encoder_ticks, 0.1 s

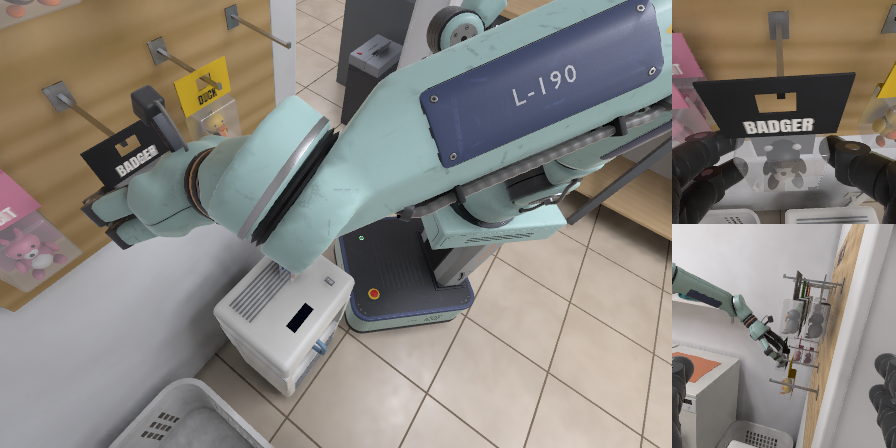R joints 6 -33 -3 132 50 72 -35, 377 -142 1424, 55 83 -7, 83 -55 8, 152, tips 0 -92 177, 15 90 178, -15 90 178. L joints 7 14 -9 92 23 59 -11, 684 294 1224, 56 -56 -61, -70 -71 1, 64, tips 0 43 176, 15 -44 178, -15 -44 178. Torso joints 527. Camera 540 574 1553, -17 -52 -84, -98 15 11
2119,1668,2018,3552,2618,2862,1651,152,0,-92,177,15,90,178,-15,90,178,2131,2206,1947,3096,2310,2717,1921,64,0,43,176,15,-44,178,-15,-44,178,527

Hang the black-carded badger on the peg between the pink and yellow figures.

2119,1668,2018,3552,2618,2862,1651,152,0,-92,177,15,90,178,-15,90,178,2129,2207,1950,3108,2326,2692,1919,49,0,22,172,15,-27,175,-15,-27,175,527
